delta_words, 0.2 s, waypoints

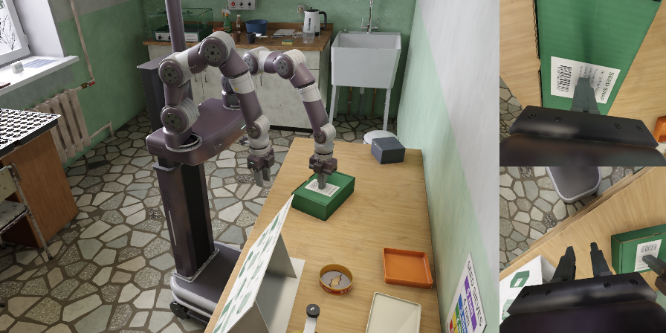R 10 775 1162, 5 100 7, 63 -9 77, 30. L 240 863 1244, 1 100 -1, 78 -1 -63, 0. Base. Camera 947, -3 52 85, 100 5 0

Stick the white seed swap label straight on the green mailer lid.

R right 1 down 1 near 1 tipaway 0 L left 26 up 6 away 21 tipaway 0 B500500500
